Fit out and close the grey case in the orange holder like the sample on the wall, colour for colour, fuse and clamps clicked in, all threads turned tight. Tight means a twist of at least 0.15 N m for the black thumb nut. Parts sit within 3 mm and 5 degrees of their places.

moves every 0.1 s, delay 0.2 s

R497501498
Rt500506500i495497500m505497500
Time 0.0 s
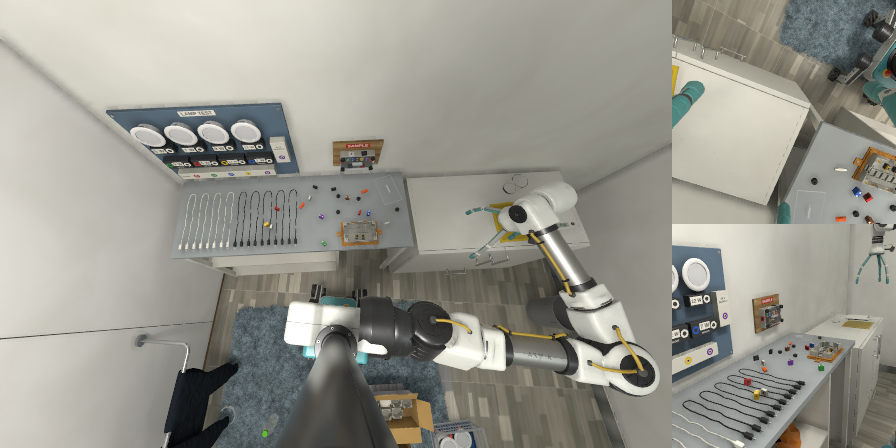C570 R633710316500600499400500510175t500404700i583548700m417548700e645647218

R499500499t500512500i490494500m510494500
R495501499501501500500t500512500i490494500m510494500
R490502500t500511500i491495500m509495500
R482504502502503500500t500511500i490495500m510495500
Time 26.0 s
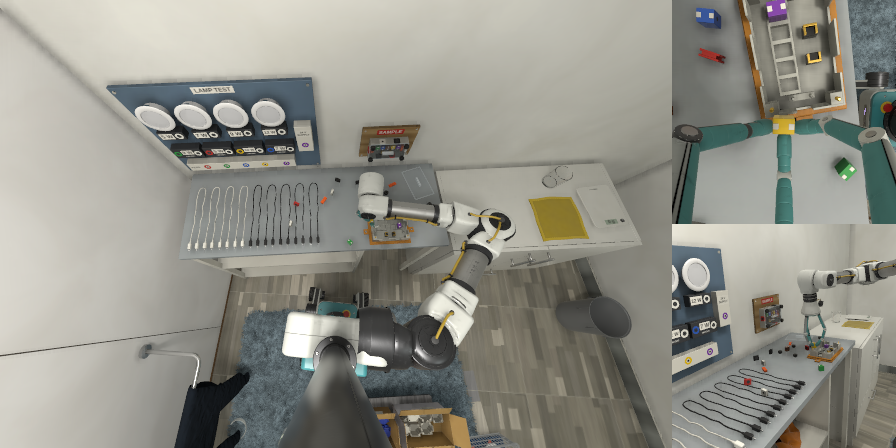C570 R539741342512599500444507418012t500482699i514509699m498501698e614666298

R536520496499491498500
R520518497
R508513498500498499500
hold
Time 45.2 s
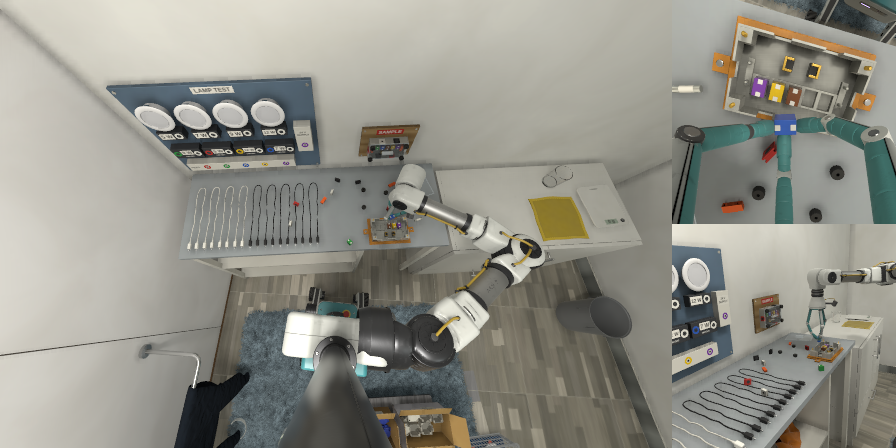C570 R558741348500600500401500511012t500484699i517510699m498501699e628669282

R484504484499435499500e490500514
R485509485499441500500
R487514487499449500500
R490518490499462500500
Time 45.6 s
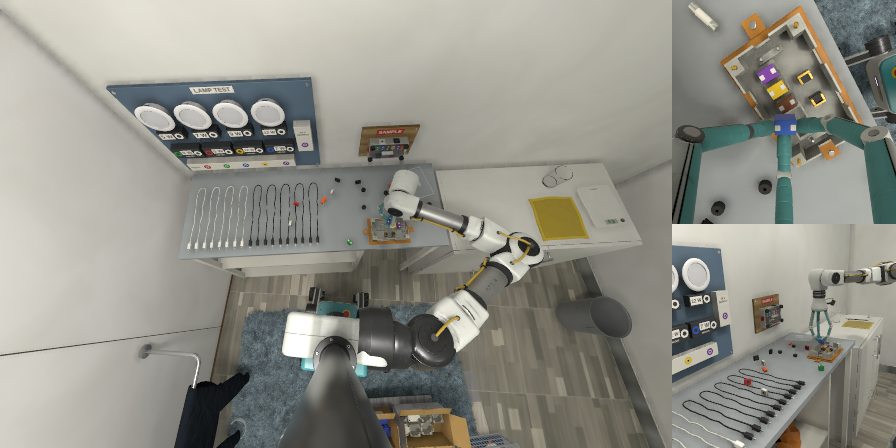C570 R554741343502600500420501441012t500484699i517510699m498501699e627668283

R493520493500475500500
R496517496500486500500
R498512497
R499507498
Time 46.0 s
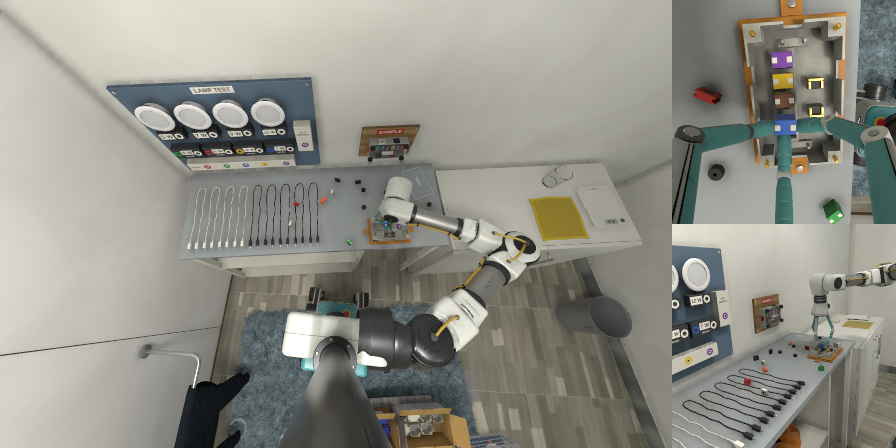C570 R551747341502600499451500413012t500484699i517510699m498501699e626670284

hold
hold
hold
hold
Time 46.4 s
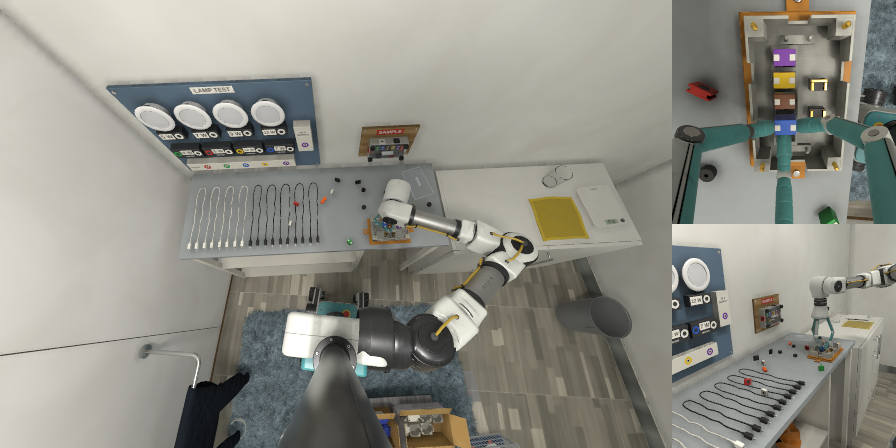C570 R550749340502600499454500411012t500484699i517510699m498501699e626671284

R500501499
R500502499499500500500
R500504499
R500506499498500500500
R500507499
R500507499
R499506499
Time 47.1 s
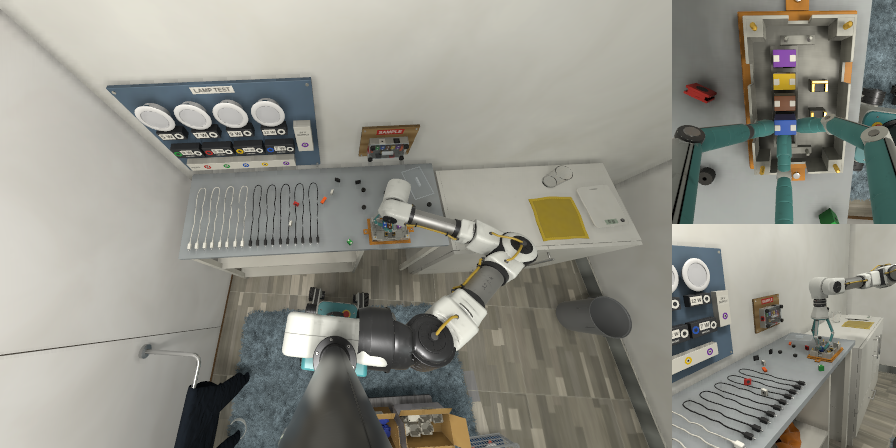C570 R551750340501600498454499411012t500484699i517510699m498501699e625671284

R499505499
hold
hold
hold
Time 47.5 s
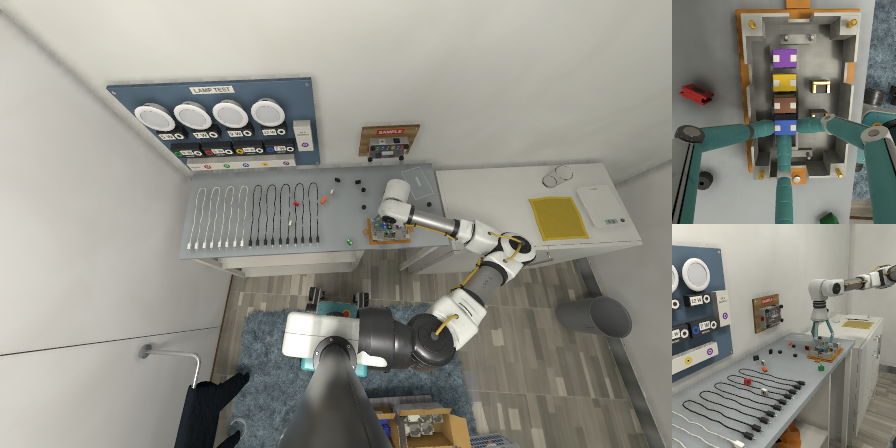C570 R551752340501600497454498411012t500484699i517510699m498501699e625672285

hold
R500502498t500503500i496497499m504498499
Rt500499500i500500501m500500501
Ri501500500m499501500
R499501499t500499499i501501499m499501499
R499499499t500498500i502501499m498501499
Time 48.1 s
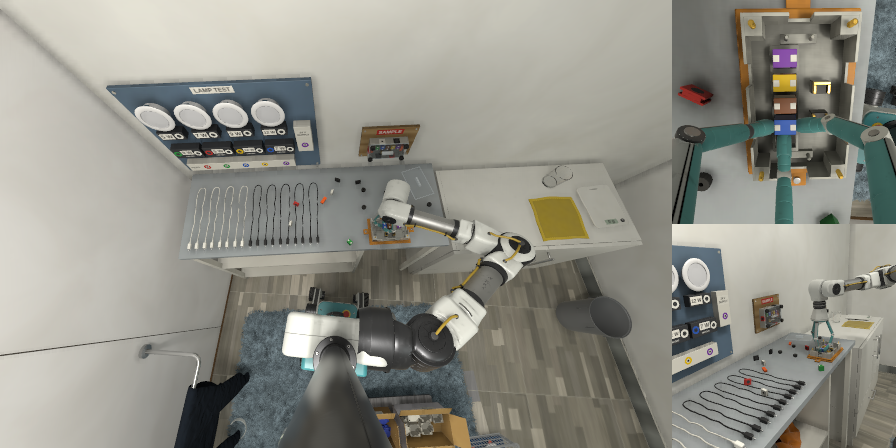C570 R551753340501600497454498411014t500483700i517510700m498502699e625673284

R499497499t500497500i502501500m497501500
R499490499500499500500t500494500i505503500m491505500
R497484498499498501500t500496500i503502500m486508500
R490479495498494503500t500499500i501501500
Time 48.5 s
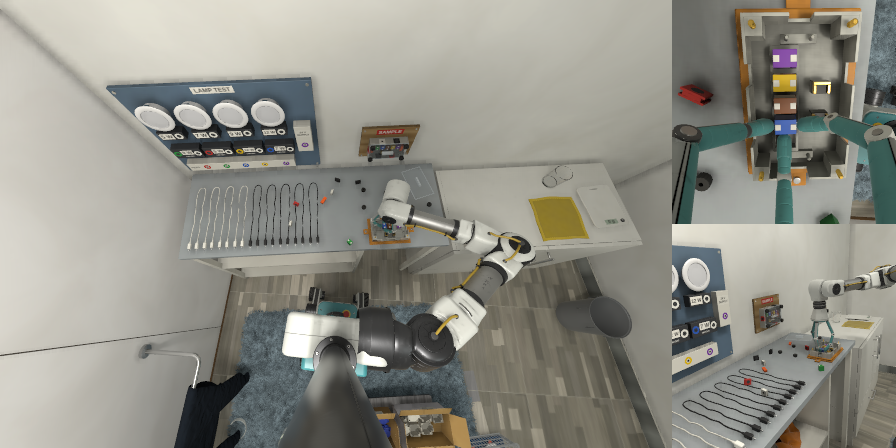C570 R551752340501600497454498411019t500481699i519511699m495503699e625672285

R482477491496489506500i498499501m492504501
R470480486494482511500i497498501m497502501
R460485482492476515500i498498500
R452492478492471519500e483505519
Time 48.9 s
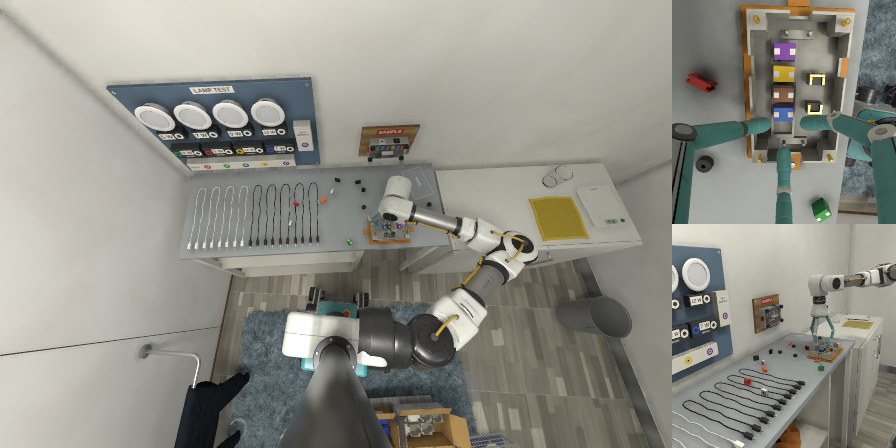C570 R548746339499600495459495409033t500478699i522513699m482510699e625670285

R448497476492468521500
R450500477494470521500
R455502479495473520500
R465504484497480516500
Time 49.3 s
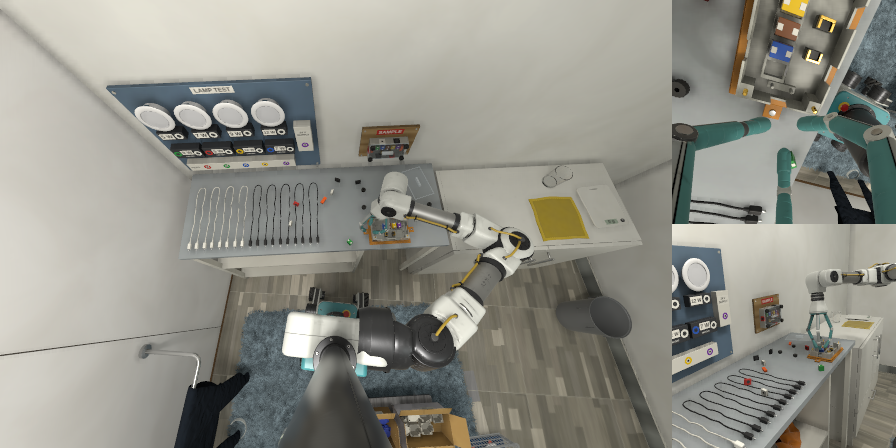C570 R533742332483597484490482402032t500478699i519511699m481511700e622670288

R475506487498486512500
R484507491
R491506494
R496504497500499501500
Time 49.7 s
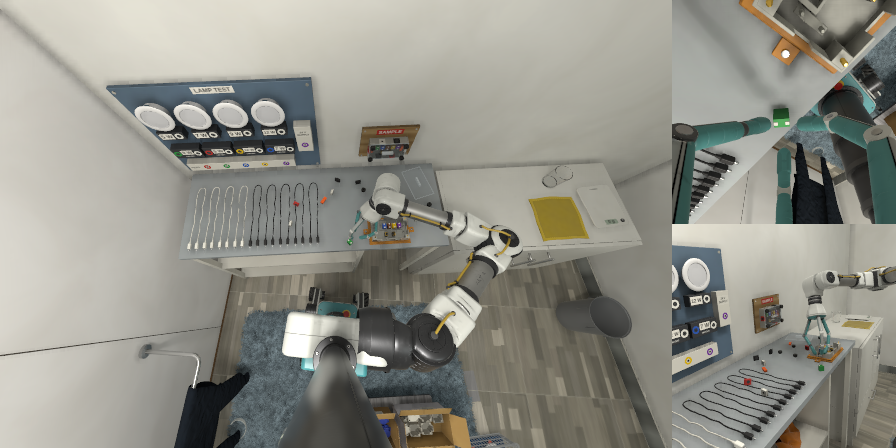C570 R520743326470592473520478404032t500478699i519511699m481511700e619675291

hold
hold
hold
R498505498500499500500
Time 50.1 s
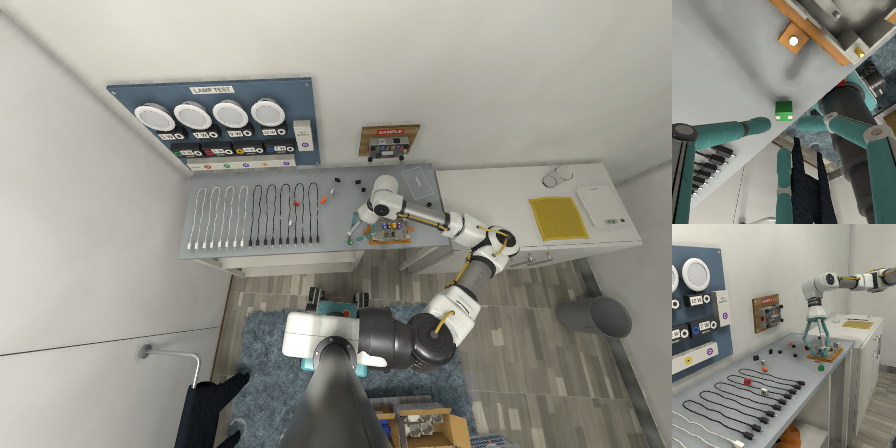C570 R517744325468591472524479405032t500478699i519511699m481511700e618676291

R497510496500498500500
R494517494
R493521493501498500500
R492522493501498500500
R493521492t500502500i498499500m503498500
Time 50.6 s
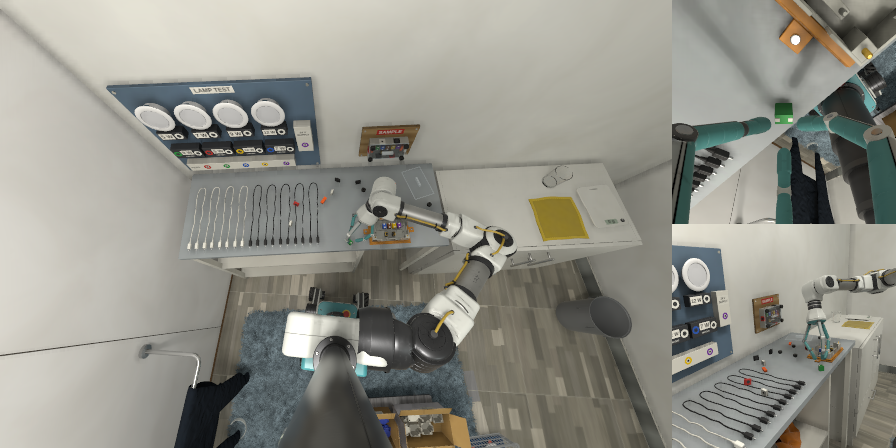C570 R516747324469590471525478406032t500478699i519511699m481511700e618678291

R495516494t500504500i496498500m505497500
R496511495
Rt500504500i496498500m505497499
Rt500499500i501500500m505497500
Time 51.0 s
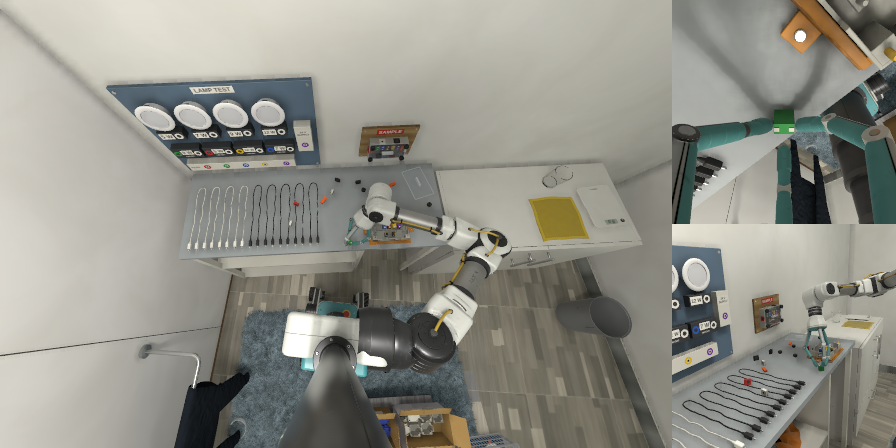C570 R514753322469590471527479406025t500481699i517510699m484509700e616682291

Ri501500500
Rm504498500
Rm504497500
Rm504497500
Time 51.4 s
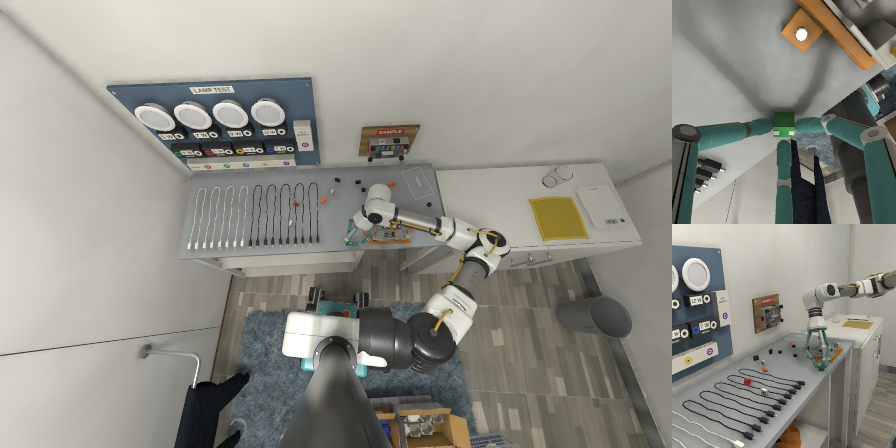C570 R514754321469591471527479406021t500480699i517510700m490506700e616682291

Rm504498500
Rm505498500
Rt500501500i498499499m502499499
Rt500504499i494496498m505497498
hold
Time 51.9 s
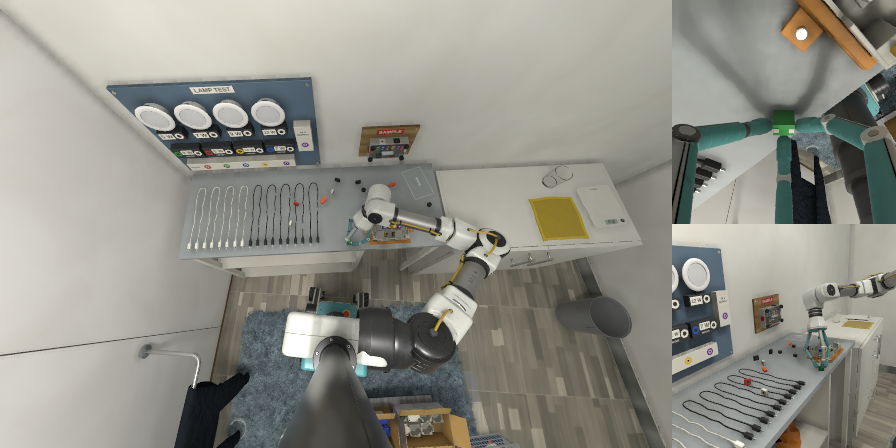C570 R514754321469590471527479406018t500480699i517510700m495503700e616682291

hold
hold
Rt500504499i495497499
R500502499m504498498
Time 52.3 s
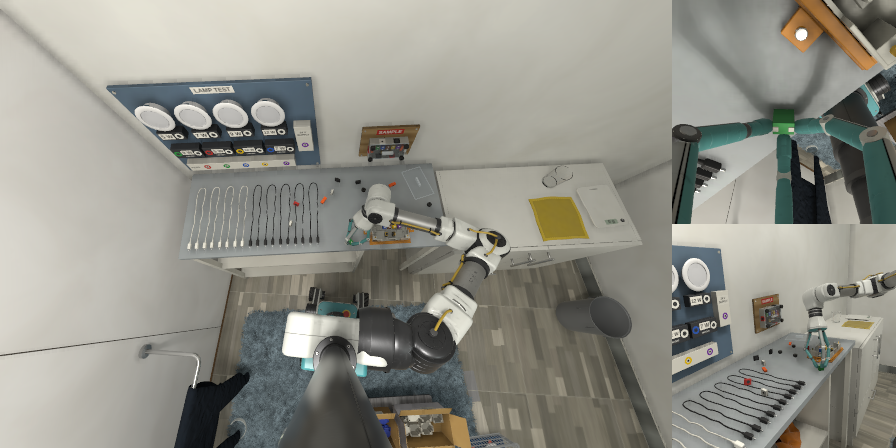C570 R514754321469591471527479406014t500481699i515509699m497502699e616682291

hold
Ri495496498
Rt500504499
hold
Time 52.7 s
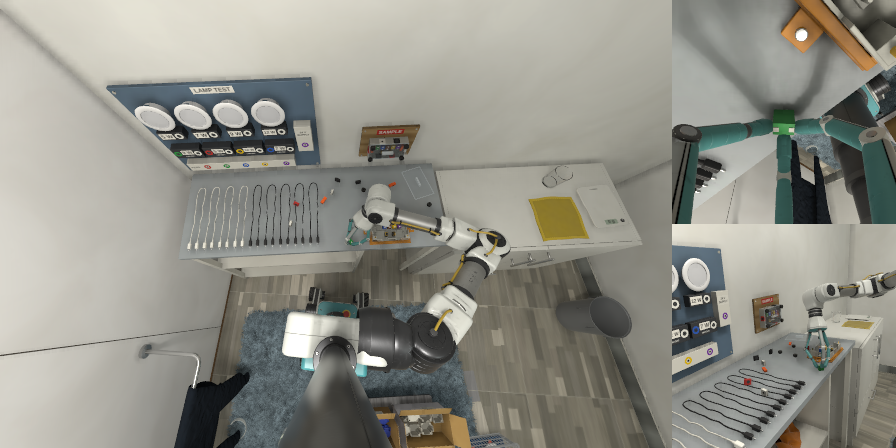C570 R514754322469591471527479406013t500482699i514509699m497502698e616682291

R500501498m505497498
Ri495495498
R501501499t500505499
R501500500i494495498
R503496501
R505490503e496492508
R511482507500503499500
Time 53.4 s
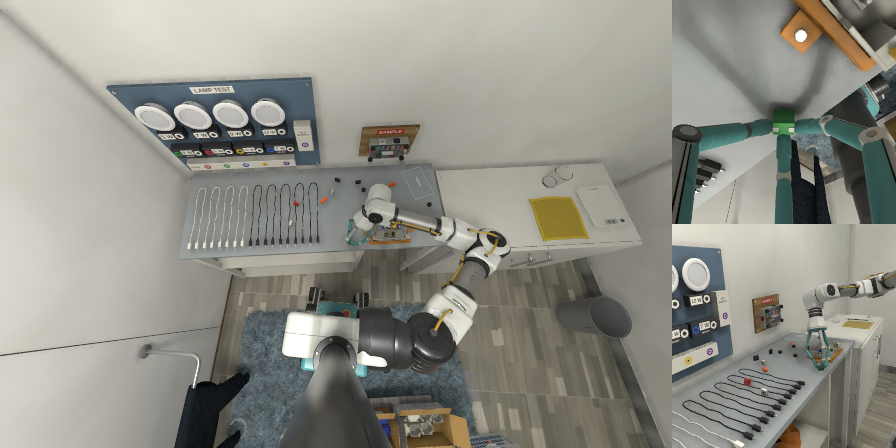C570 R514754322469591471527479406013t500482699i515509699m497502698e616682291

R519475511501508498500i493495498m505497498
R530472516501515497500
R542473521502523496500
R551480524502530496500
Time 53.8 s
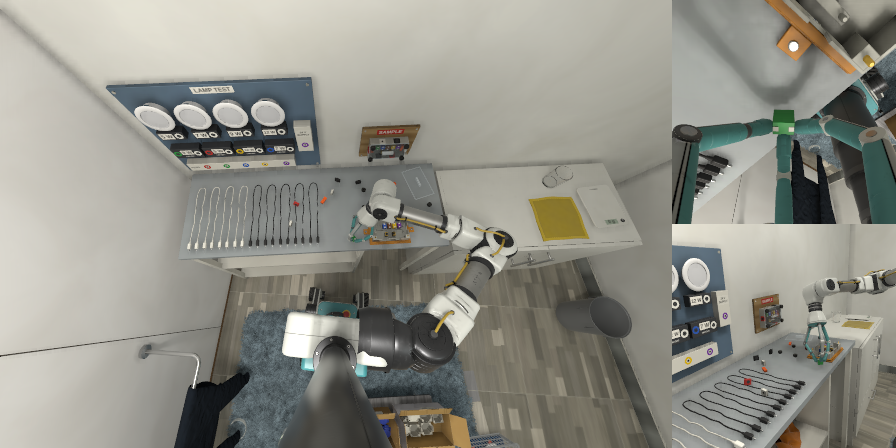C570 R518748324469591473522479405013t500482699i515509699m497501698e618678290

R556490524501534496500
R553501521501534497500
R546511518501531498500
R534517513501524499500
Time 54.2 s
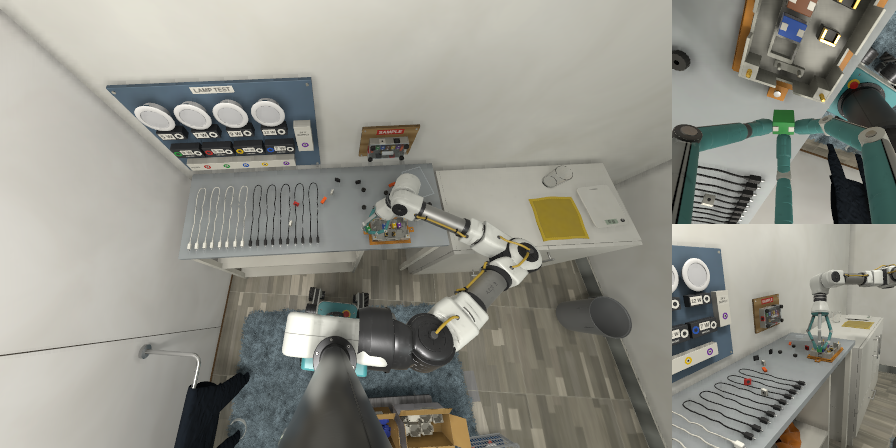C570 R534742334466593485489480403013t500481699i514509699m497501698e628672281

R522518508501516500500t500506498i493494497m505498498
R511516504e497506503
R504511501e494504510
R500506500501501499500
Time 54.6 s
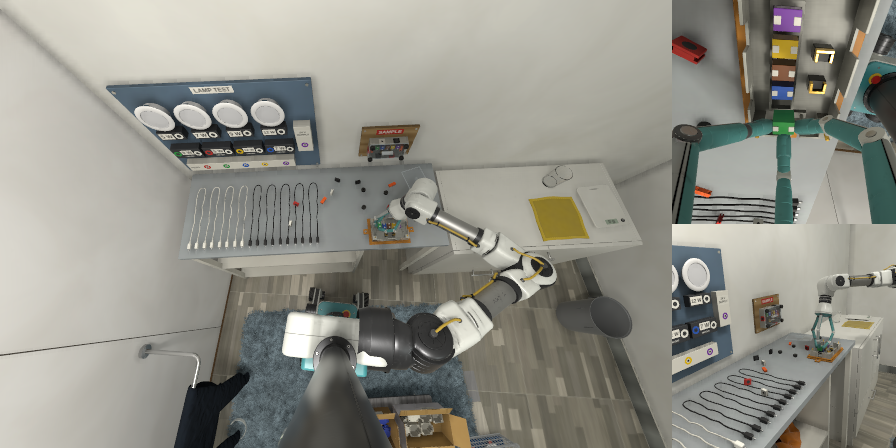C570 R545746339463593495463481409013t500482699i514509699m497502698e634672270

hold
hold
R499501498500500500500
hold
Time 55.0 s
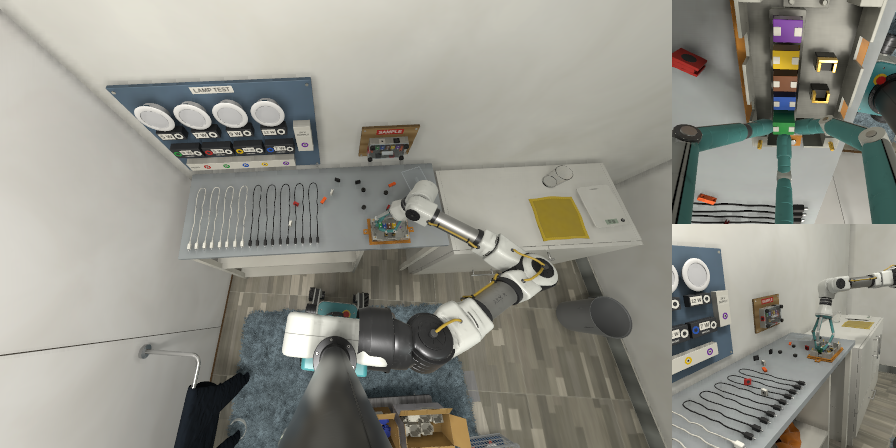C570 R546748340464593497462482409013t500482699i514509699m497502698e634672269

hold
R499501499
R499501499500500498500
R498501499500500496500
R497502499500500495500
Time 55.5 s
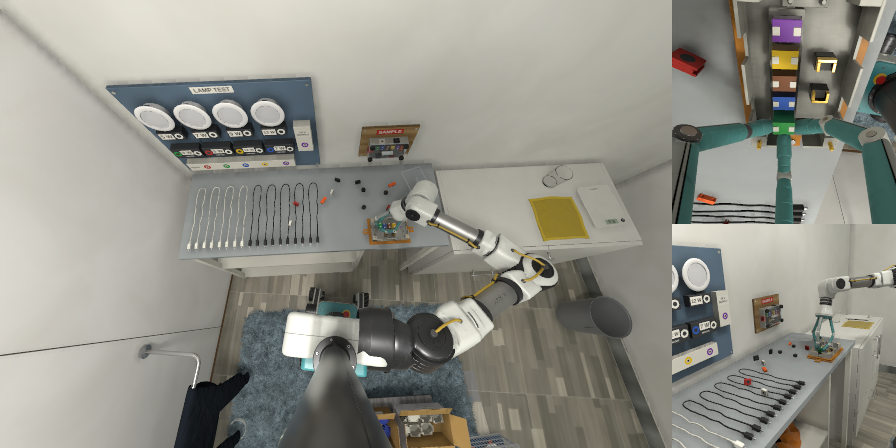C570 R546748339464593497462482409013t500482699i514509699m497502698e635672269

R496503499500500495500
R498504499500500496500
R499505498
R499506498
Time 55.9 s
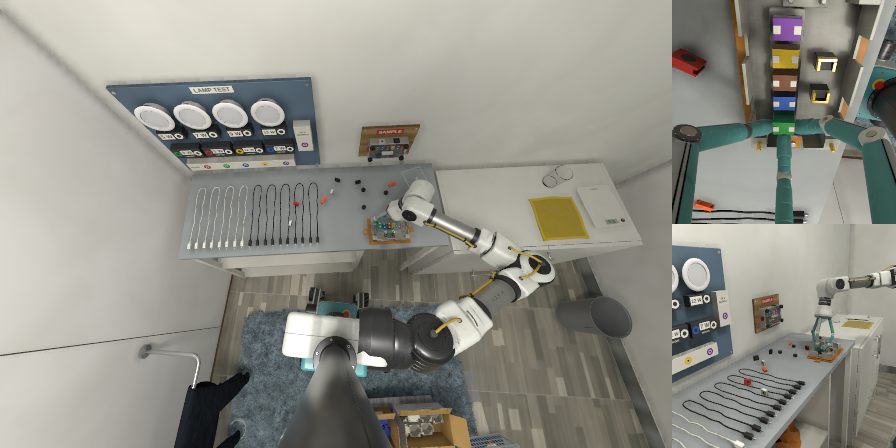C570 R545749339468595496461483409013t500482699i514509699m497502698e633672271

R499507498
R499507499
R499506499
hold
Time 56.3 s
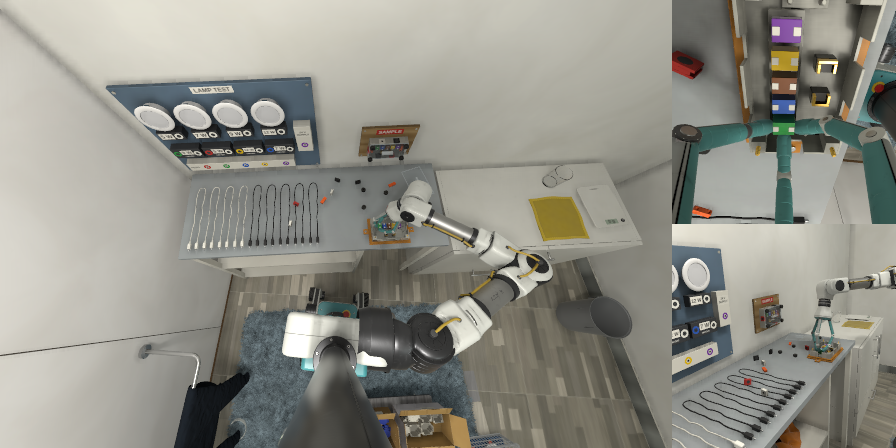C570 R545751339469595496461484409013t500482699i514509699m497502698e633673272

Ri493493497
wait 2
Rt500503499i496496498m502499499
R499502499t500501500i500501500m500500501
Rt500499500i501501500m499501500
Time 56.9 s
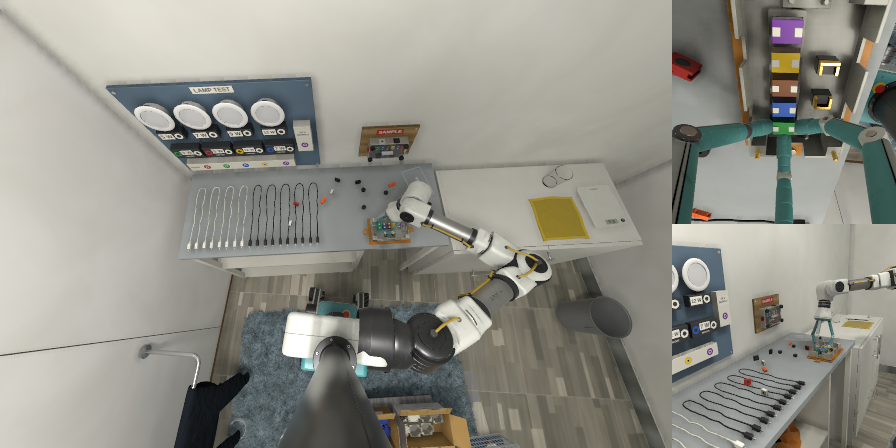C570 R545752339469595496461484409013t500482699i515509699m497502698e633674272

Rt500498500i501501500m498501500
R500499498t500497500i502500500m498501499
R501497498t500501500i500499500m500500499
R503490499500499500500t500499500i501500500m497502500
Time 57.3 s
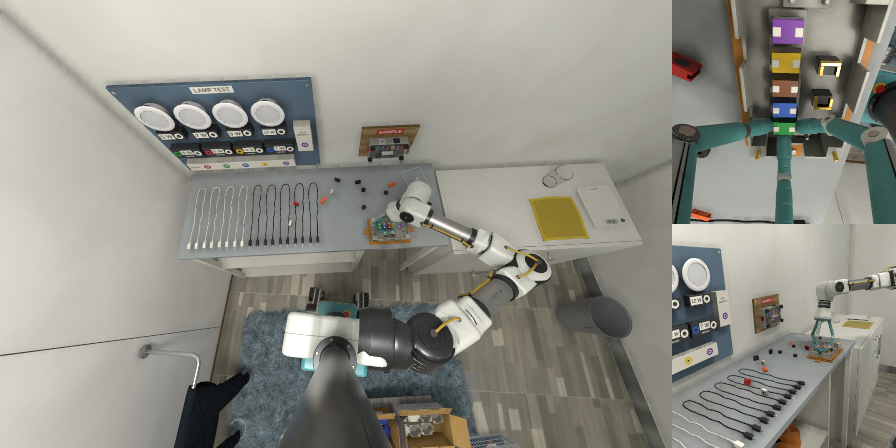C570 R545752339469595496461484409017t500480699i516510699m496503699e633674272

R507484500501497499500t500500501i500499500m491505501
R517480503503492498500m490505501
R530481506505486496500t500501500m492505501
R547486509506479493500t500502500
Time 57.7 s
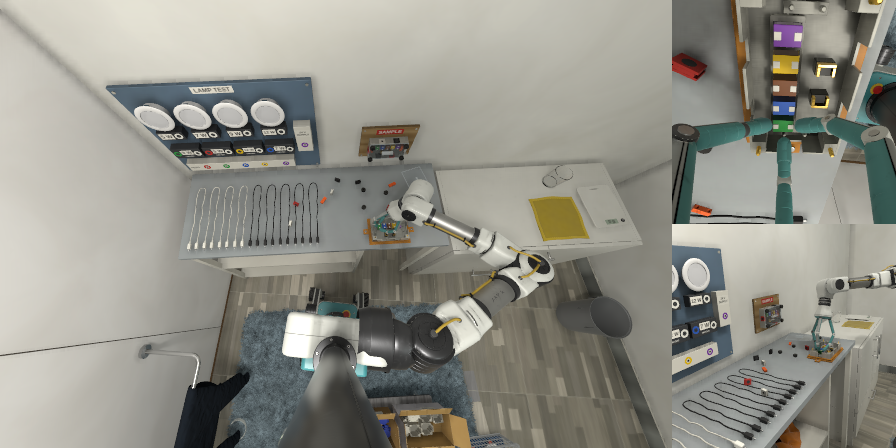C570 R547749339470595496462484409022t500479699i517510699m490506699e633672272

R562492512507473491500m498502500
R572497514507468490500e501491501
R576499514507466490500m499500500e500492502
R573499513506466490500e499494504
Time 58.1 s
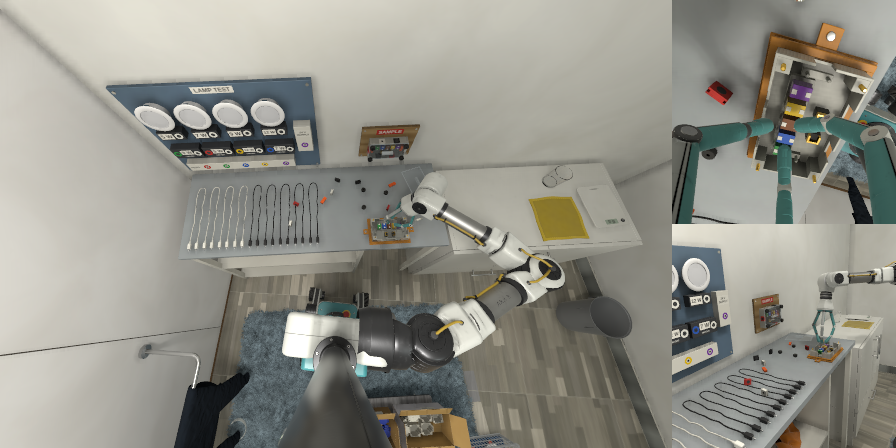C570 R563744343478597497485493401025t500481700i517509699m484510699e636668268

R565500511505470491500e497498507
R550502509504476492500e495501511
R535504506503483494500
R519506503501490496500
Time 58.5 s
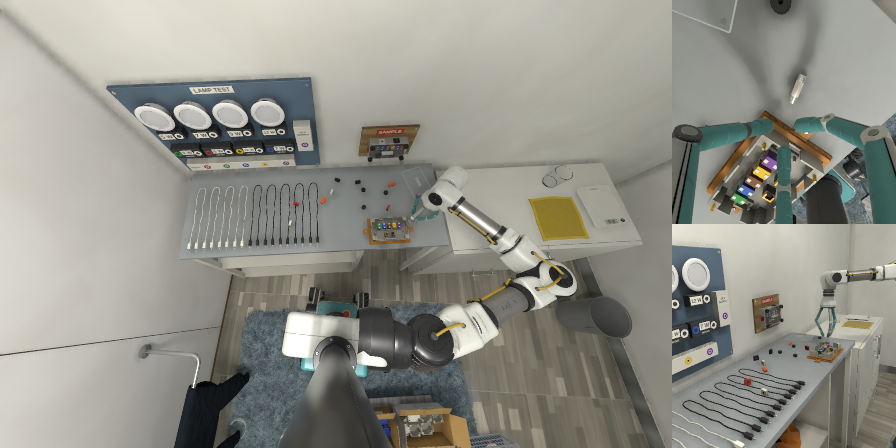C570 R587744348489599497521499402025t500481700i517509699m484510699e638665263

R509506501
hold
hold
hold
